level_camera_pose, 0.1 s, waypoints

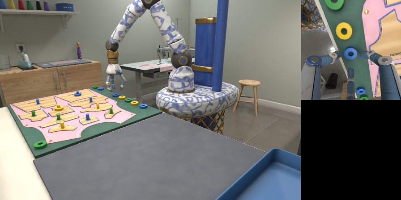R -221 321 1208, -1 100 1, -100 -1 8, 52, tips 0 -34 147, 30 17 147, -30 17 147. Base. Camera 386, -1 32 95, 100 3 0
R445580552499600501400499508052t500500500i500500500m500500500 B500500500

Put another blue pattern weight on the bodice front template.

R445583552498600500400498508053m499500500
